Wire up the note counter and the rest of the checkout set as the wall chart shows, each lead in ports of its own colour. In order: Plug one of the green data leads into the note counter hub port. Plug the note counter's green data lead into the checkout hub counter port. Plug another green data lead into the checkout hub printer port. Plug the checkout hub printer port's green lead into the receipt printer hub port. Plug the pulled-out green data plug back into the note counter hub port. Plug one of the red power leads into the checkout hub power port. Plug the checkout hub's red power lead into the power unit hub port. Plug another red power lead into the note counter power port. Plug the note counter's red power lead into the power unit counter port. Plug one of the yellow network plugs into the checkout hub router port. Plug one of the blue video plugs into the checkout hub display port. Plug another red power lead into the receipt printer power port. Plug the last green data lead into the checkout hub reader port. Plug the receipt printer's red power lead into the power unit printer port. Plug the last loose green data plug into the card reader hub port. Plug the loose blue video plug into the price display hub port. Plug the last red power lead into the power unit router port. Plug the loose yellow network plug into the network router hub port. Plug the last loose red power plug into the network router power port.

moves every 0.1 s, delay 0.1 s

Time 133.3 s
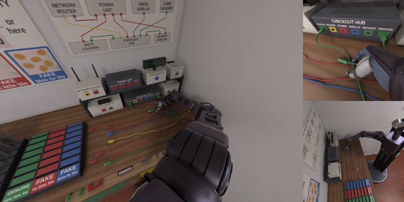C545 R506652377448573456467530589017t513518604i513560605m505537562r492534555l482533550e560593316 E448545

hold
hold
R498497499e503494502
R500490500e505490503
R505485505i500505500
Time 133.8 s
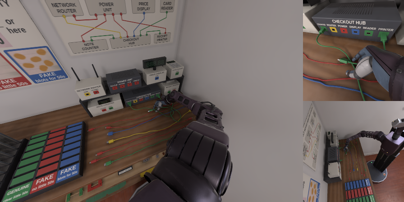C545 R506650376448573456467531589022t513518604i512570606m505537562r492534555l482533550e562591316 E448545

R510484509i501493500
R512488509i501490499
R510492508
Ri500495499
R501499500i500498500
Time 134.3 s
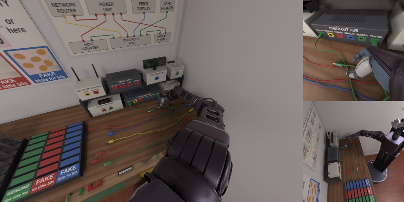C545 R511645380448573455467531589018t513518604i513561605m505537562r492534555l482533550e562588318 E448545

hold
hold
R496501498507499503500t500505500i500495500
R492502496515498506500t500504500
R491503494518497508500t501514497i502487497m500500499r500500498l501500499
R492503494518497508500t500504500i500496500m500500501r499500500l501500500
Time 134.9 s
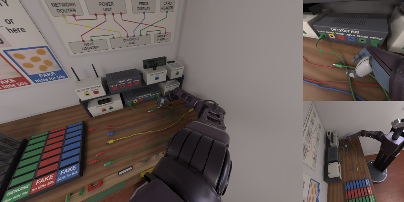C545 R509646380445576464464517592012t513522604i513557605m505537562r492534555l482533550e564593313 E448545

R493505495518497508500t500503501i500497501m500500501r500500501
R493507496518497508500t499499501m500500501r500500501l500500501
R494508496518497508500t500502500i500497500
R495509497517497507500t501513496i502487496m500500498r500500499l500500499
R497511497514498506500t500501500i500498500m500500499r500501500l500500499
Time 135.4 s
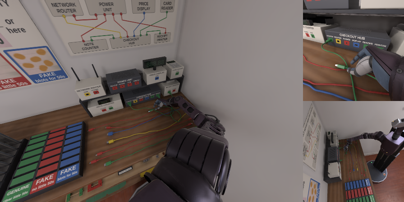C545 R506650379436575486458482589003t513528604i513551605m505537563r492534556l482533550e561607302 E448545

R498512498509498504500t500508497i501491497m500500499r500500499
R499508499505499502500t499495502i499505502m500500501r500500501l500500501
Ri499504501
Rt499495502i499506502
hold
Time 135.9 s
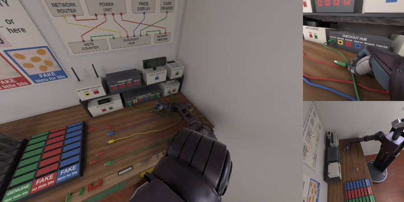C545 R505653379432573493458469585000t514532604i513548605m505537562r492534556l482533550e557611300 E448545

Rt499495501i500501500
Rt498486501i499507499
R498501498t498484501
Rt498483501
Rt498486501
